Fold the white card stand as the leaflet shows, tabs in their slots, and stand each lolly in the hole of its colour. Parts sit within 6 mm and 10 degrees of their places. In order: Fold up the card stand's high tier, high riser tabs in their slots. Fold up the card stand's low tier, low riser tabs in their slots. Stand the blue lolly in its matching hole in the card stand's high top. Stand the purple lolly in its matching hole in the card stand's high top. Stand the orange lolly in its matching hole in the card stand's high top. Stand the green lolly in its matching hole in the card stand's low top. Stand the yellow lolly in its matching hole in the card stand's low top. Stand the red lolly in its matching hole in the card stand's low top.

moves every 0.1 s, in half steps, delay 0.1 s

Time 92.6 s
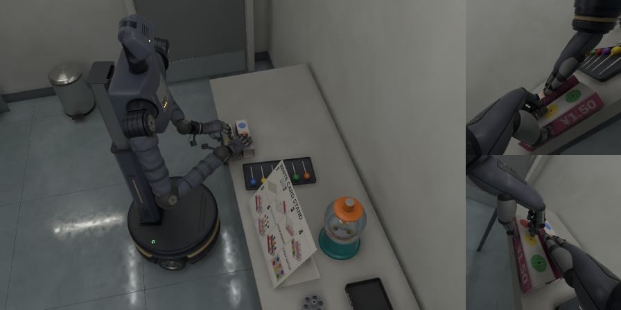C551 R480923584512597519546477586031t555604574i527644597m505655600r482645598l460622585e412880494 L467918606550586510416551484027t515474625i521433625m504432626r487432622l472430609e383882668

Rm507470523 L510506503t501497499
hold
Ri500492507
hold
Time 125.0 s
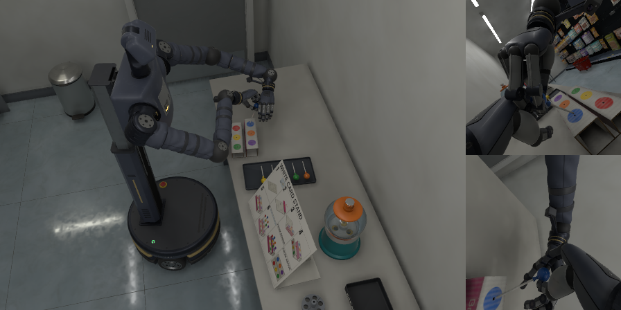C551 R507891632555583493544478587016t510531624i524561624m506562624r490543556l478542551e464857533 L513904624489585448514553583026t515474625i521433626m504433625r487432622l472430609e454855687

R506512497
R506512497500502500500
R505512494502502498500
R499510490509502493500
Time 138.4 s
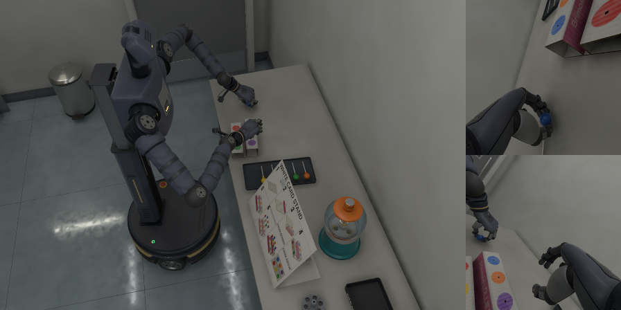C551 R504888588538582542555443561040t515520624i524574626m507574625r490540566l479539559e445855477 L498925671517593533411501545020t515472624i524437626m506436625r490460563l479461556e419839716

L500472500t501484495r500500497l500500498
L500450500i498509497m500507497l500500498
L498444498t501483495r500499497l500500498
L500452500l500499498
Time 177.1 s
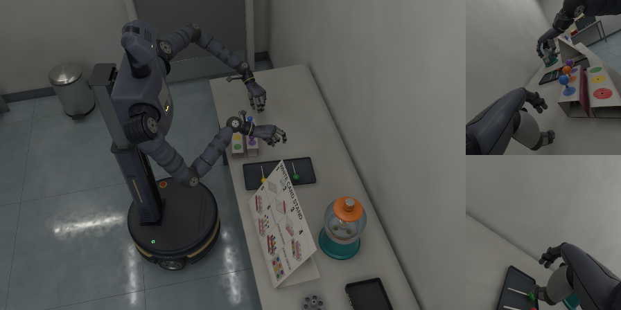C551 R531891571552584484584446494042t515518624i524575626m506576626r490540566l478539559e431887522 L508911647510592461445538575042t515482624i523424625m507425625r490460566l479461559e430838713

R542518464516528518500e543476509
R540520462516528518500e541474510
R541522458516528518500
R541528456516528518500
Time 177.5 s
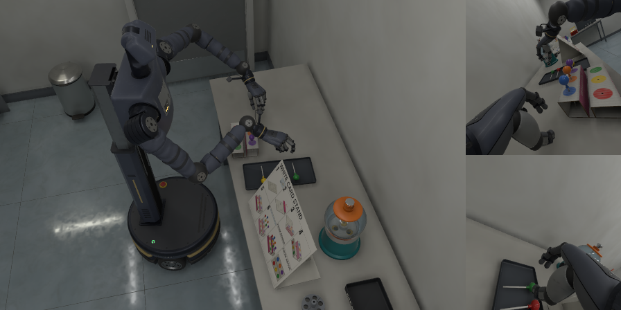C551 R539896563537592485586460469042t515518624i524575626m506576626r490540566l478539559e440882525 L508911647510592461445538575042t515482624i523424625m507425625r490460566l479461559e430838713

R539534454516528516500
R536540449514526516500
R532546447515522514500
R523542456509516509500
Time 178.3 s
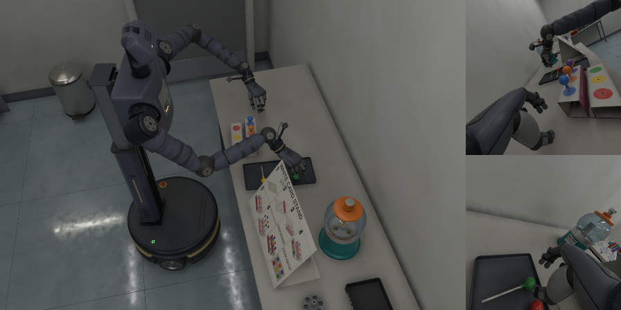C551 R550910547518598493579482442042t515518624i524575626m506576626r490540566l478539559e448876529 L508911647510592461445537575042t515482624i523424625m507425625r490460566l479461559e430838713

R500522500t500504500i500496500m501496500
R500544498i500497500m501497499
R498550498t500503500i500497500m500496500
R498544500t500503499i500497499m500498499
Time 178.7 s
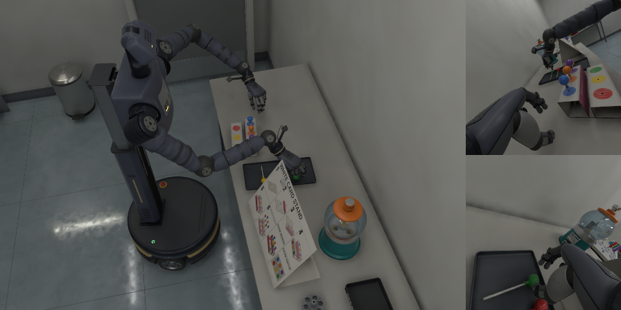C551 R550916547518598493579481442036t515522624i524573626m507573625r490540566l478539559e448876530 L508911647510592461445538575042t515482624i523424625m507425625r490460566l479461559e430838713

R498538500m500498500r500501498l501500498
R500530500t500500501i500499500m500499500r500500501l501500500
R500516500t500499501m500500501r500500501l500500501
Rm500501500
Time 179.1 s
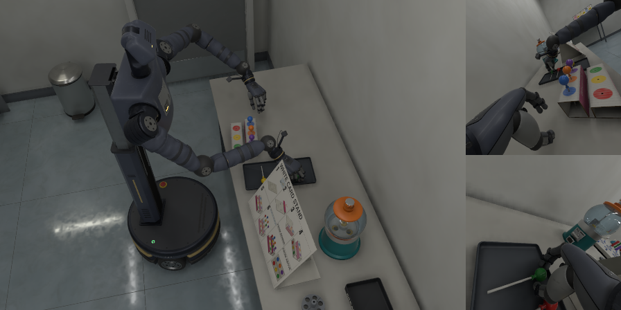C551 R550924547518598493579481442033t515523624i524570625m506571625r490540565l479539559e447877531 L508911647510592461445538575042t515482624i523424625m507425625r490460566l479461559e430838713

Ri500501500
Rt500499500
Rt500504500i500495500m500495500
Rt500511500i500488500m500488500
Rt500504500i500496500m500496500
Rt500507498i499498499m500498499r500500499l501500499
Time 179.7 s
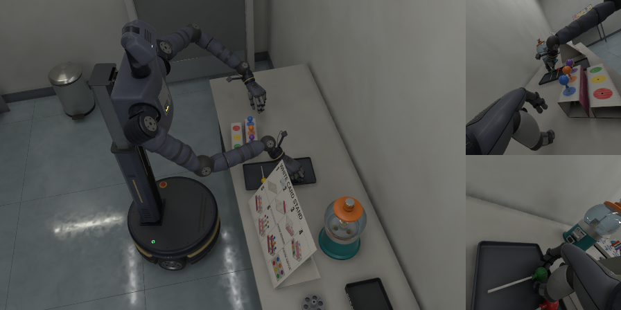C551 R549924547518598493579481442025t515527625i524566626m506567626r490540566l478539560e447877531 L508911647510592461445538575042t515482624i523424625m507425625r490460566l479461559e430838713

Rt501514496i498496498m500496497r500500497l501500497
Rt502520493i498492497m499492496
Rt502518494i499491497m499491496r500500497
Ri499490497m499490496r500500497l501500497
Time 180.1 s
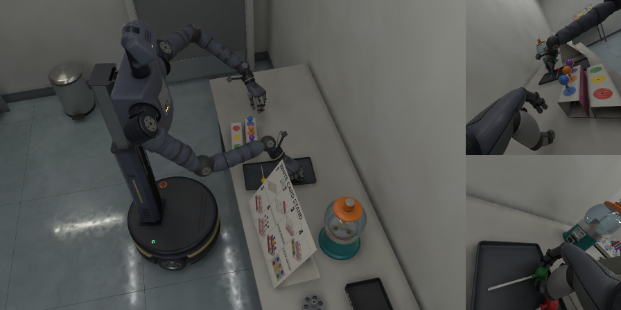C551 R549924547518598493579481442021t515530624i523566625m506566625r490540564l479539558e447877531 L508911647510592461445538575042t515482624i523424625m507425625r490460566l479461559e430838713

Rt501517495
Rm500491497r500500497
R500496500r500500497l500500498
R500472500
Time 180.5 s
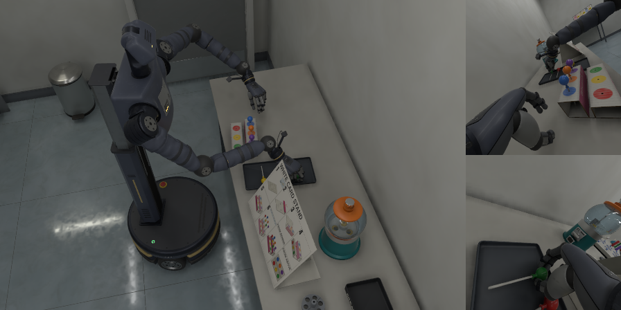C551 R549924547518598493579481442020t515531624i524565625m506565625r490540560l479539555e447877531 L508911647510592461445538575042t515482624i523424625m507425625r490460566l479461559e430838713

R500448500r500501497l500500498
R500444500e507494489
R500454500
R500474500r499501499l500501499
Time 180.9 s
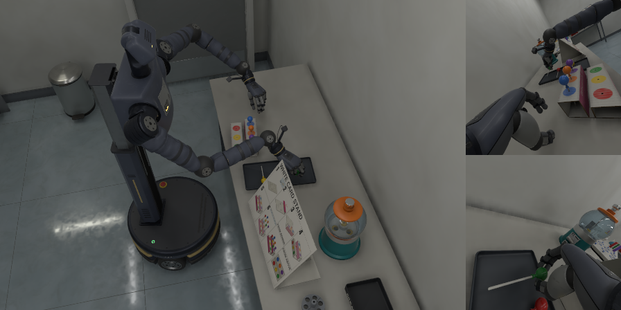C551 R550914547519598493579481442020t515531624i524565625m506566625r491541557l479540552e447876529 L508911647510592461445538575042t515482624i523424625m507425625r490460566l479461559e430838713

hold
hold
R489476507494496501500r500502499l500501499
R476450516488492503500
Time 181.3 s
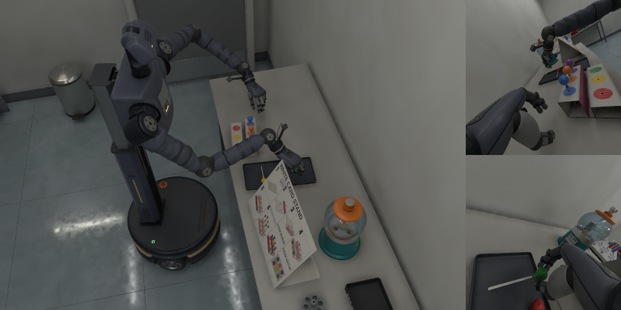C551 R549911547518598493579481442020t515531624i524565625m506566625r490541557l478541552e448876529 L508911647510592461445538575042t515482624i523424625m507425625r490460566l479461559e430838713

R459442526480486502500
R444446534474482503500
R438454538472478503500
R436462537472476501500
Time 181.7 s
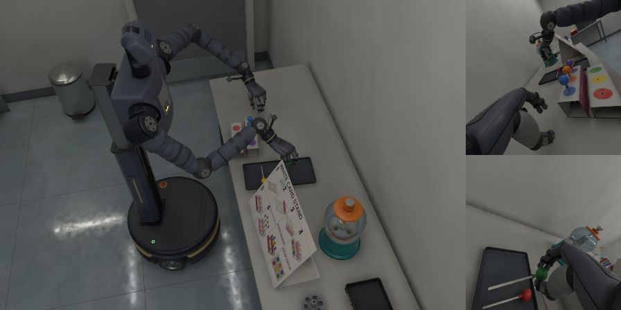C551 R541900552518596481585475453020t515531624i524565625m506566625r490543556l478541551e445878528 L508911647510592461445538575042t515482624i523424625m507425625r490460566l479461559e430838713

R436470537472476501500e482514484
R434474537472476499500
R434480535474476495500
R434484535477474493500
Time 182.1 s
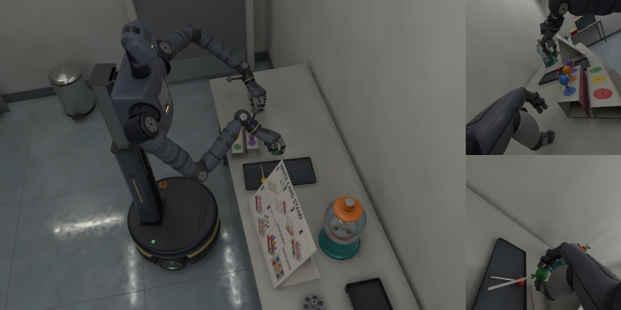C551 R525892560525589463591466479020t515531624i524565625m506566625r490543556l478541551e441881525 L508911647510592461445538575042t515482624i523424625m507425625r490460566l479461559e430838713

R434486537477474492500
R434488537479474488500
R436492535481474486500t500517495e477510473
R438496536482474484500e479508472
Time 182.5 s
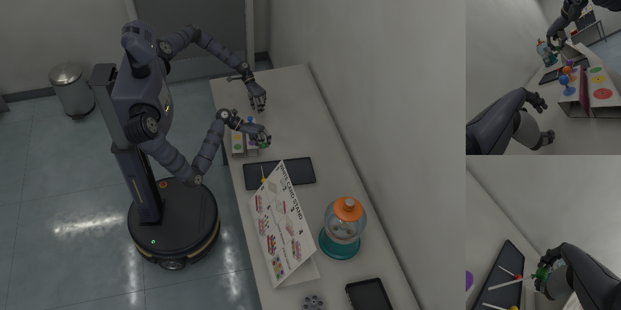C551 R513889567538581455591458500020t515531624i524565625m506566625r490543556l478541551e435885521 L508911647510592461445538575042t515482624i523424625m507425625r490460566l479461559e430838713

R440498536482476482500e478508476
R440502536482476480500e478508480
R441506540482476478500e480506484
R445514540484478480500e483506488
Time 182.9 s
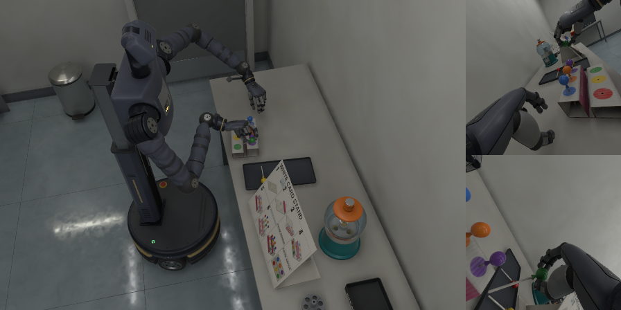C551 R498888576560566454580446527020t514530624i524564625m506566625r490543556l478541551e430886516 L508911647510592461445538575042t515482624i523424625m507425625r490460566l479461559e430838713

R458526536488484485500
R473536527491490489500
R488538517
R497534506
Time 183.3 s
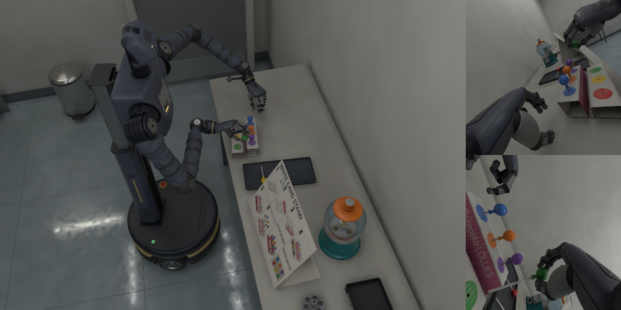C551 R491892583571555456570441539020t514530624i524564625m506566625r490543556l478541551e426888515 L508911647510592461445538575042t515482624i523424625m507425625r490460566l479461559e430838713

R500520500500500500500
hold
hold
hold
R500502500504502498500
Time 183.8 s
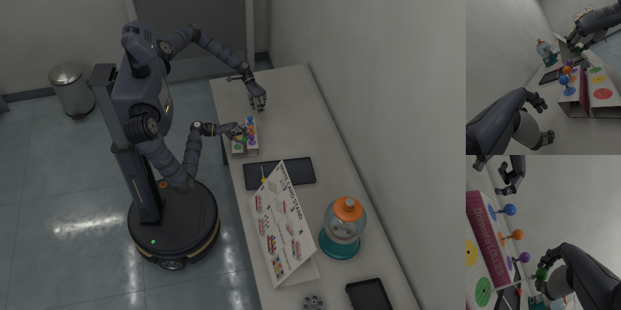C551 R491897584572554456570441540020t514530624i524564625m506566625r490543556l478541551e425889515 L508911647510592461445538575042t515482624i523424625m507425625r490460566l479461559e430838713

R500502500508504499500
R500502500t502518494i499492498
R500502500
R500506500
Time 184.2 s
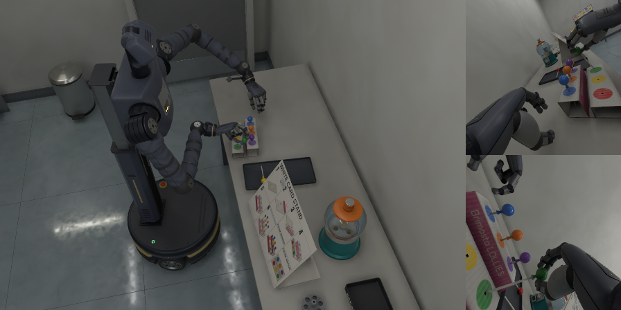C551 R491898584571556457570439537020t514530624i524565625m506566625r490543556l478541551e424889516 L508911647510592461445538575042t515482624i523424625m507425625r490460566l479461559e430838713

R500506500500500498500
R498504500498500498500
R496504502496500496500
R491502507491500489500
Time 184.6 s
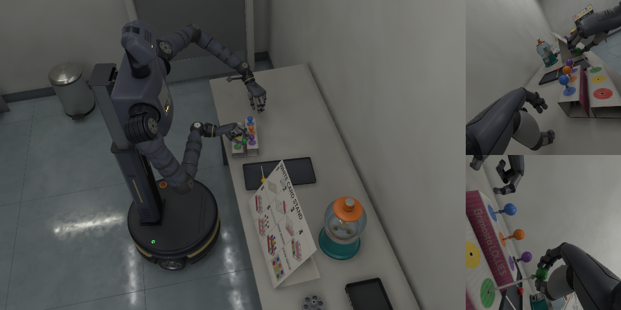C551 R491899584572554456569438537020t514531624i524565625m506566625r490543556l478541551e424889516 L508911647510592461445538575042t515482624i523424625m507425625r490460566l479461559e430838713

R487498513484500482500
R482496516480500480500e508498517
R480496518478500478500
R480498518478500476500
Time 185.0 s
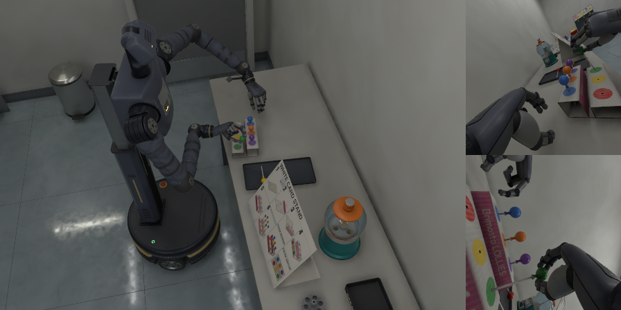C551 R488898586577541451562435544020t514531624i524565625m506566625r490543556l478541551e425889518 L508911647510592461445538575042t515482624i523424625m507425625r490460566l479461559e430838713

R480502518478500476500
R480504520478500478500
R480502520480500480500
R487502511489500487500
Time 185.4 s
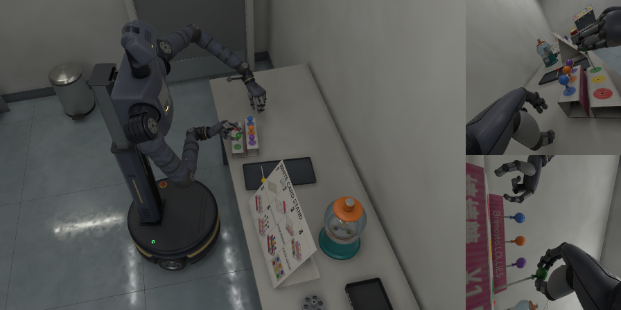C551 R484897590583518446550433555020t514531624i524565625m506566625r490543556l478541551e425889523 L508911647510592461445538575042t515482624i523424625m507425625r490460566l479461559e430838713

R496500504496500496500
hold
hold
hold
hold
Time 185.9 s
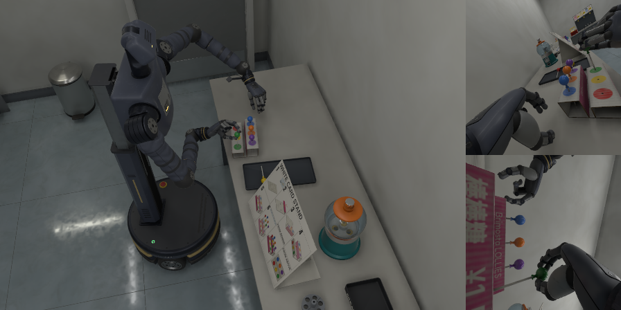C551 R482897592583510446546433558020t514531624i524565625m506566625r490543556l478541551e425889525 L508911647510592461445538575042t515482624i523424625m507425625r490460566l479461559e430838713

R498522502498500498500t502513497i499494499m500493498
R496542504496500496500t502509498i499496499m500495499
R496538504496500496500t502507498i499497499m500496499
R498526502t501506499m500497499
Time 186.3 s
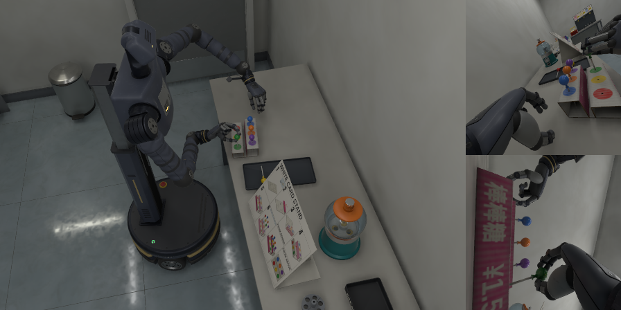C551 R482902592583507445545433559021t514530624i524565625m506566625r490543556l478541551e424890527 L508911647510592461445538575042t515482624i523424625m507425625r490460566l479461559e430838713

R498514500t501505499i499498500
Rt501504499r500500501l500500501
Rt501503499m501497499r500499502l501500502
R500502500
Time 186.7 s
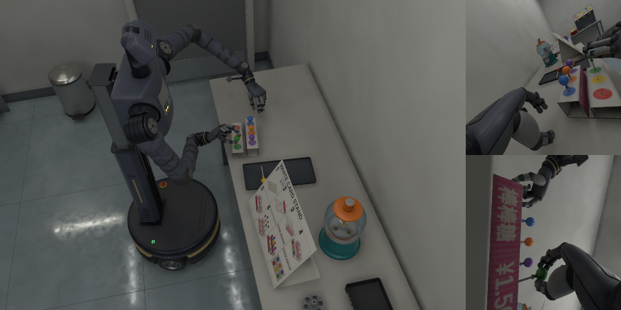C551 R481905592584507445544433560022t514530624i523566626m506567625r490543556l478541551e423890528 L508911647510592461445538575042t515482624i523424625m507425625r490460566l479461559e430838713

Rt501502499i500498499m500498499
Rt500501500i500499500m500499500r500500499l500500499
Rt500499500i500501500m499501500r500501499l499500499
R502502500t500498500i500502500m500502500
Rt500497500i500504500m500503500
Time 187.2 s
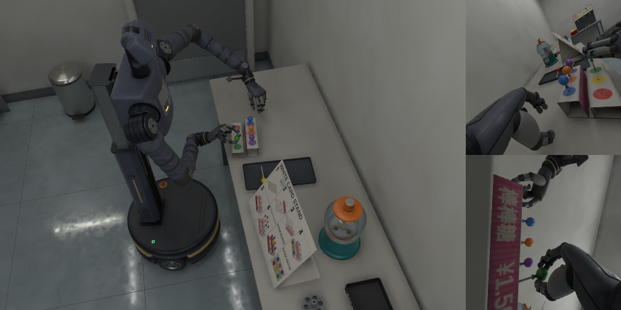C551 R481905592584507445544433560023t514529624i524566626m506568626r490542557l478541552e423890528 L508911647510592461445538575042t515482624i523424625m507425625r490460566l479461559e430838713

Rt500495500i500505500m500504500
Rt501491500i500508500m500507500r500498503l501500501
Rm500505500r500499503l501497503
Rr500497504l501499503
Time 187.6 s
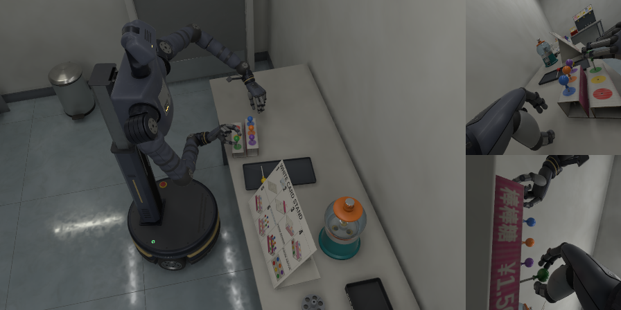C551 R482905592583507445545433560034t514524624i523572626m506573626r490542558l478541552e423890528 L508911647510592461445538575042t515482624i523424625m507425625r490460566l479461559e430838713

Ri500501500r500499506l501498504
Rl501500505
hold
R500498500r500500502l500500502
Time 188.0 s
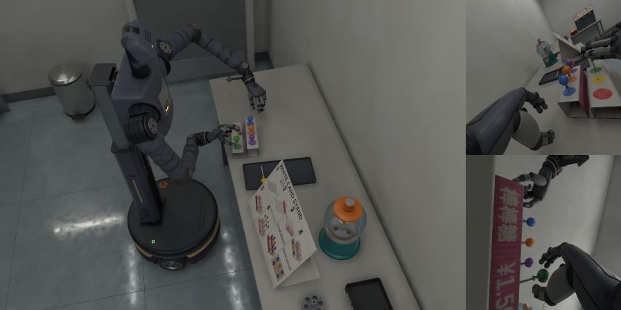C551 R482905592583507445545433560042t515519624i523576626m506575626r490540564l479539557e423890528 L508911647510592461445538575042t515482624i523424625m507425625r490460566l479461559e430838713

Rl500500501
hold
hold
R483492510
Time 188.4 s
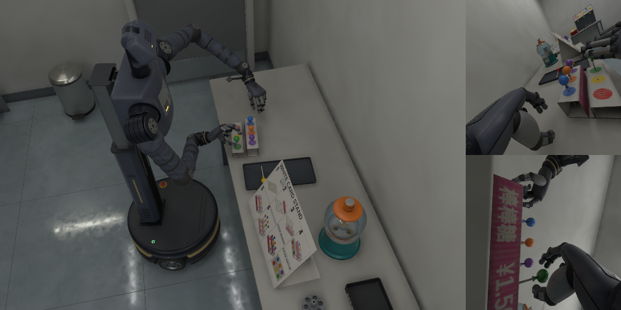C551 R482905593583507445545433560042t515519624i523576626m506575626r490540566l479539559e423890528 L508911647510592461445538575042t515482624i523424625m507425625r490460566l479461559e430838713

R465478522
R463452522e475508505
R477434510
R505444472500500502500
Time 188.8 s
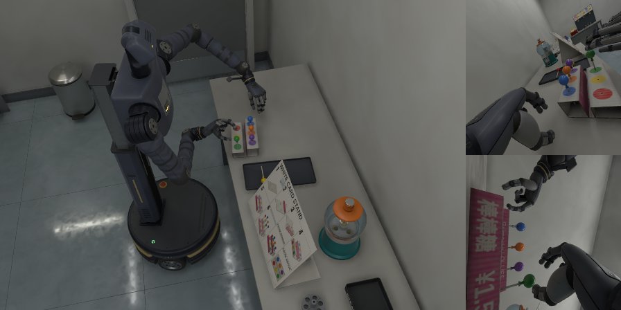C551 R476897596584507445545433560042t515519624i523576626m506575626r490540566l479539559e420891530 L508911647510592461445538575042t515482624i523424625m507425625r490460566l479461559e430838713

R533466437502498504500
R549492415503496510500
R552508407504494515500
R552514407506492519500e514472401
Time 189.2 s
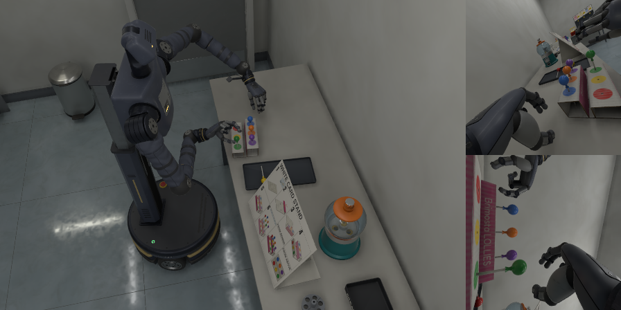C551 R483892582584513447548435560042t515519624i523576626m506575626r490540566l479539559e422890516 L508911647510592461445538575042t515482624i523424625m507425625r490460566l479461559e430838713

R551516413509490525500e512466403
R550514423511490531500e509462412
R545514434511490533500e506460422
R538510448511490533500e507462434
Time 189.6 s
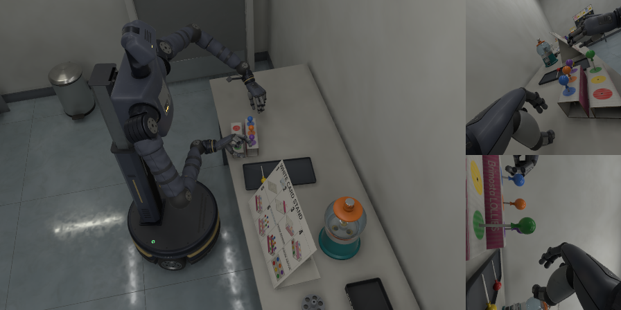C551 R494896564583534455556442559042t515519624i523576626m506575626r490540566l479539559e424883495 L508911647510592461445538575042t515482624i523424625m507425625r490460566l479461559e430838713

R533510457511492533500e508462445
R530508465513492534500
R527508471513494534500
R523508476513494534500
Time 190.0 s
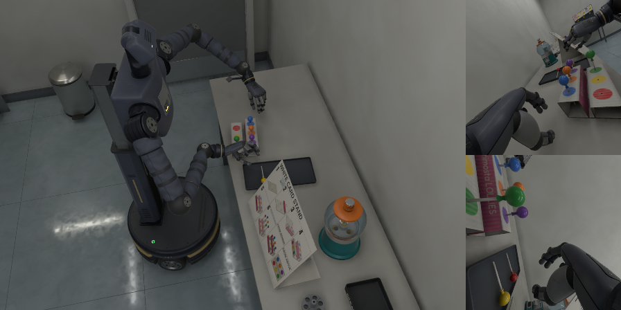C551 R500899557575555463564451559042t515519624i523576626m506575626r490540566l479539559e426874482 L508911647510592461445538575042t515482624i523424625m507425625r490460566l479461559e430838713

R522508480515494534500
R522508482517496534500
R522510482517496534500
R522512480517496534500
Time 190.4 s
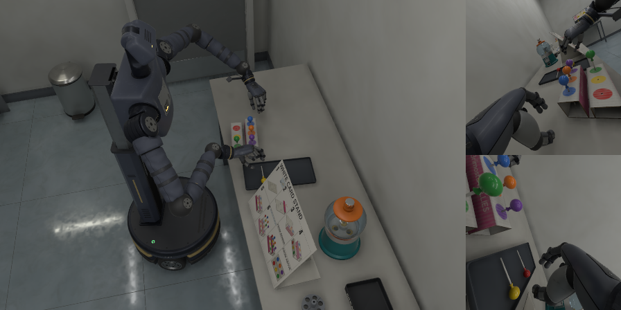C551 R505902552560576473573462557042t515519624i523576626m506575626r490540566l479539559e429867476 L508911647510592461445538575042t515482624i523424625m507425625r490460566l479461559e430838713

R522514478519498532500e521460476
R521518476519498532500
R521520472517498530500
R519522472516498524500
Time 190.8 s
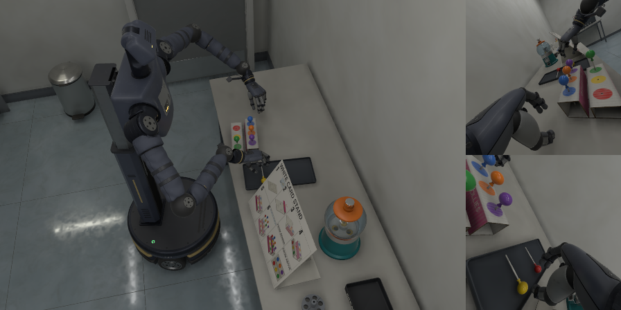C551 R510906547537592487580475554042t515519624i523576626m506575626r490540566l479539559e433859471 L508911647510592461445538575042t515482624i523424625m507425625r490460566l479461559e430838713

R515522473512500517500
R508514483507500511500
hold
hold
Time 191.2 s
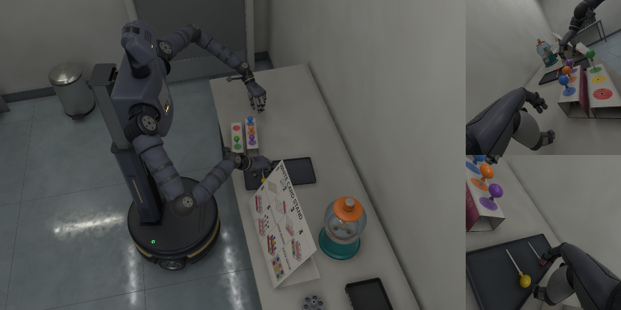C551 R512910543526596494583481553042t515519624i523576626m506575626r490540566l479539559e433854468 L508911647510592461445537575042t515482624i523424625m507425625r490460566l479461559e430838713

hold
R500524500t500501500i500498499m500498499
R500544500t500503500i500497499m500497499r500500498l500500499
R500548500t500500501i500499500m500499500r499500500l500500501
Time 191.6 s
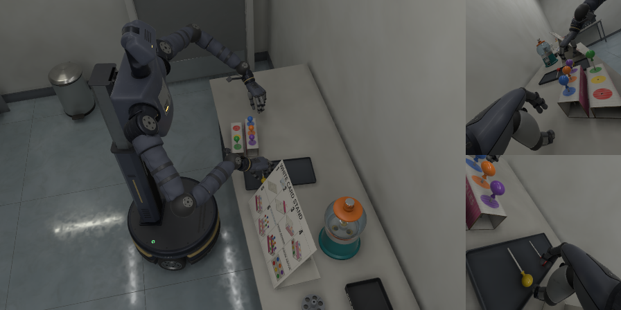C551 R512913543526596494583481553041t515519624i523574625m506575625r490540566l479539559e433855468 L508911647510592461445538575042t515482624i523424625m507425625r490460566l479461559e430838713

R500544500t500503500i500499500m500499500r500500499l500500499
R498538502t500502500i500498500m500498500r500500501l500500501
R498530500t500503500i500499500m500498500l501500500
R500516498t500503500i500499500r500501499l501500499
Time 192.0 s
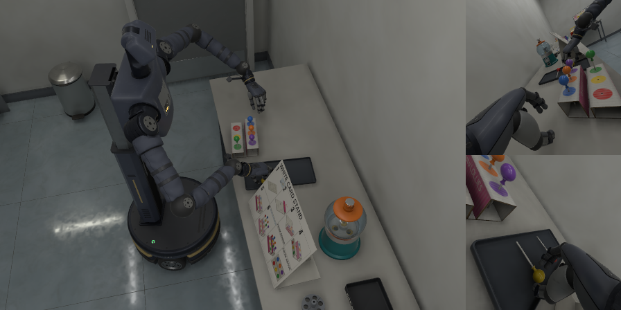C551 R512922543526596494583481553036t515522624i523572625m506572625r490540565l478539559e432860471 L508911647510592461445538575042t515482624i523424625m507425625r490460566l479461559e430838713

Rt500501500r500501500l501500500
R500502500t500503500i500499500m500498500r500500499l500500499
Rt500499500m500499500r500500501l500500501
Rt500503500i500497500m500496500
Rt500510500i500489500m500489500
Ri500489500
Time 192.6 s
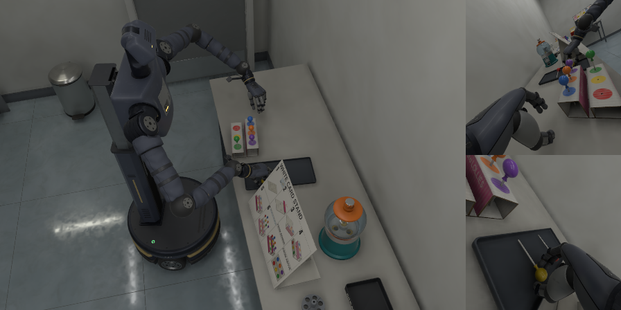C551 R512923543526596494583481553032t515524624i523571625m506570625r490540566l479539559e431861471 L508911647510592461445538575042t515482624i523424625m507425625r490460566l479461559e430838713

Rt500504500i500493500m500495500
Rt501504499i500500499
Rt501512496i499497498m500494497r500500498l500500498
Rt502519494i499493498m500491496r500500497
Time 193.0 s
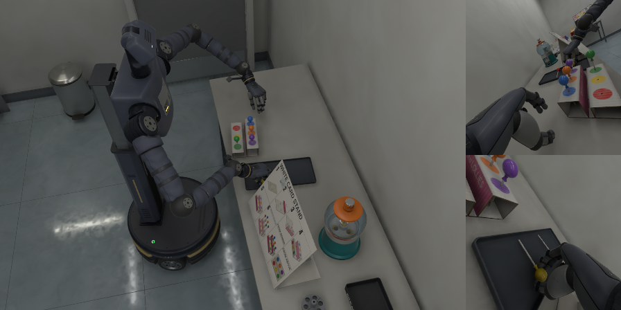C551 R512923543526596494583481553022t515528625i524564626m506564626r490541566l479539560e431861471 L508911647510592461445538575042t515482624i523424625m507425625r490460566l479461559e430838713

Rt502521493i499491498m500489495l501500497
Rr500500497
Ri498491497r500500497l501501497
hold
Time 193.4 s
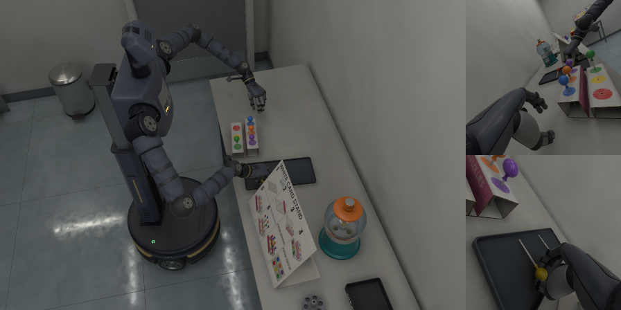C551 R512924543526596494583481553019t515530624i524564625m506564626r490540563l479539557e431861471 L508911647510592461445538575042t515482624i523424625m507425625r490460566l479461559e430838713

Rr500500497l500500498
R500496500t501513496i499494498m500492497l500500498
R500472500r500501497l500500498
R500448500l500501498
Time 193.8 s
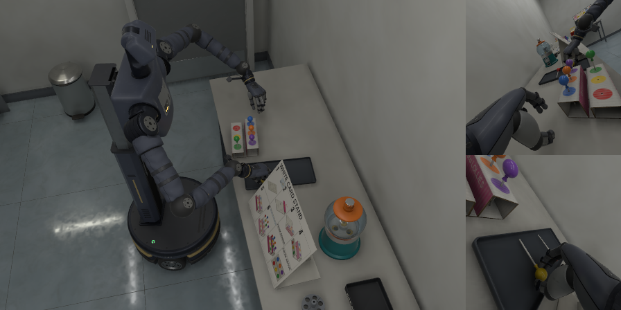C551 R512923543526596494583481553020t515529624i523564625m507564626r491540559l479540554e431861471 L508911647510592461445538575042t515482624i523424625m507425625r490460566l479461559e430838713

R500444500t501514496r499501498l500501498
R500454500e509474487
R500474500
Rm499492497r500501499l500501499
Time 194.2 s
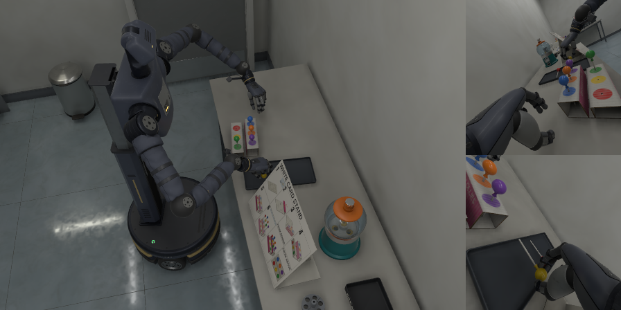C551 R512913543527596494583481553020t515529624i524564625m507564626r490541557l479541552e433856468 L508911647510592461445538575042t515482624i523424625m507425625r490460566l479461559e430838713

R500500500
hold
R500494504
R498476516
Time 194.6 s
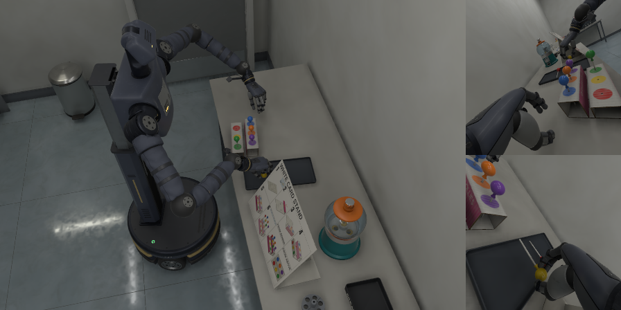C551 R512912543526596494583481553020t515529624i524564625m506564626r490542556l478542551e433855468 L508911647510592461445538575042t515482624i523424625m507425625r490460566l479461559e430838713

R499456532498498498500
R497438548496494496500
R493426562495492493500
R491422569491490491500
